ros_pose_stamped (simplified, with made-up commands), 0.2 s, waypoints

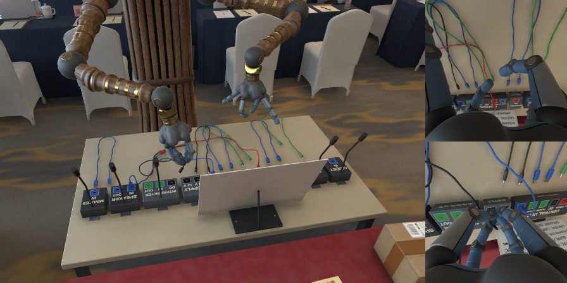R 760 30 119, 13 21 -97, 69 68 24, 0, tips 0 -6 175, 11 -1 182, 4 9 175, -11 2 177. L 533 364 161, 0 0 -100, -65 76 0, 25, tips 0 22 163, 146 0 158, 0 -22 163, -145 0 157. Base. Camera 1773 -47 965, -79 15 -60, 19 98 0
right_pose: {position: {x: 0.7600, y: 0.0300, z: 0.1194}, orientation: {x: 0.381, y: 0.916, z: 0.123, w: 0.018}}
right_gripper: {position: 0.0000}
right_thumb: {thumb_x: 0.0000, thumb_y: -0.0064, thumb_z: 0.1753}
right_index: {index_x: 0.0109, index_y: -0.0014, index_z: 0.1815}
right_middle: {middle_x: 0.0038, middle_y: 0.0094, middle_z: 0.1746}
right_ring: {ring_x: -0.0111, ring_y: 0.0021, ring_z: 0.1773}
left_pose: {position: {x: 0.5335, y: 0.3637, z: 0.1608}, orientation: {x: 0.348, y: -0.937, z: 0.001, w: 0.000}}
left_gripper: {position: 0.0248}
left_thumb: {thumb_x: 0.0000, thumb_y: 0.0222, thumb_z: 0.1629}
left_index: {index_x: 0.1460, index_y: 0.0000, index_z: 0.1576}
left_middle: {middle_x: -0.0002, middle_y: -0.0221, middle_z: 0.1631}
left_ring: {ring_x: -0.1455, ring_y: 0.0000, ring_z: 0.1574}
base: {forward: 0.0000, left: 0.0000, turn_left: 0.000}

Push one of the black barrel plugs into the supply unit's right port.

right_pose: {position: {x: 0.7200, y: 0.0289, z: 0.1511}, orientation: {x: 0.381, y: 0.917, z: 0.121, w: 0.015}}
right_thumb: {thumb_x: 0.0000, thumb_y: -0.0018, thumb_z: 0.1727}
right_index: {index_x: -0.0106, index_y: -0.0004, index_z: 0.1690}
right_middle: {middle_x: -0.0002, middle_y: 0.0019, middle_z: 0.1706}
right_ring: {ring_x: 0.0014, ring_y: 0.0002, ring_z: 0.1698}
left_pose: {position: {x: 0.5330, y: 0.3632, z: 0.1609}, orientation: {x: 0.284, y: -0.959, z: 0.002, w: 0.001}}
left_gripper: {position: 0.0249}
left_thumb: {thumb_x: 0.0000, thumb_y: 0.0224, thumb_z: 0.1630}
left_index: {index_x: 0.1455, index_y: 0.0000, index_z: 0.1574}
left_middle: {middle_x: -0.0001, middle_y: -0.0223, middle_z: 0.1632}
left_ring: {ring_x: -0.1453, ring_y: 0.0000, ring_z: 0.1577}
base: {forward: -0.0001, left: -0.0001, turn_left: 0.000}
